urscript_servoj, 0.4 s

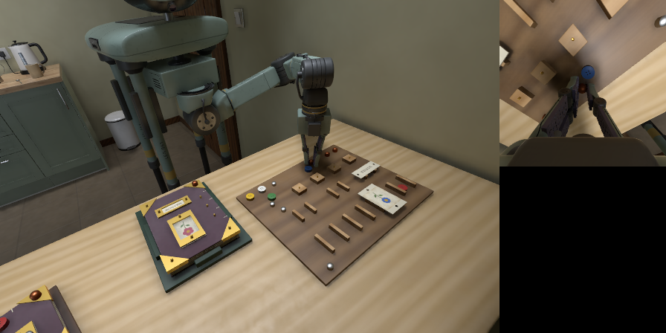R joints -79 104 71 114 -111 -100 8, 617 131 892, 0 0 -100, -74 -67 0, 14. Torso joints 544. Base. Camera 1003 -375 1324, -66 48 -58, 64 76 -10
servoj([-1.3706, 1.8164, 1.2462, 1.9979, -1.9377, -1.7530, 0.1371])
rq_move(226)
set_torso([0.544])
set_base([0.000, 0.000, 0.0000])

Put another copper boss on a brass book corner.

servoj([-1.2296, 1.9155, 1.2154, 1.9632, -2.0350, -1.7457, 0.0012])
rq_move(255)
set_base([0.000, 0.000, 0.0001])
